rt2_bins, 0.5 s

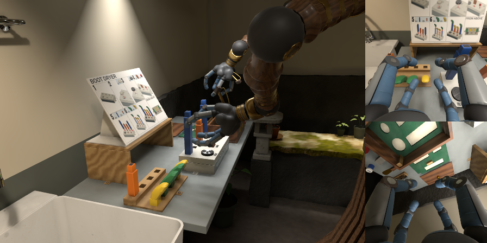R 680 -458 269, 51 -18 -84, 85 21 48, 70, tips 0 -45 178, 45 0 179, 0 45 179, -45 0 179. L 651 159 225, 91 -8 -40, 22 -73 65, 70, tips 0 45 179, 44 0 179, 0 -45 179, -45 0 179. Base. Camera 416 1149 555, 27 -92 -28, -96 -27 -3

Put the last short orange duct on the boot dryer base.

0 128 129 128 128 128 128 164 128 128 128 128 128 128 128 128 128 128 128 128 174 203 106 128 128 128 164 128 128 128 128 128 128 128 128 128 128 128 128 128 128 128
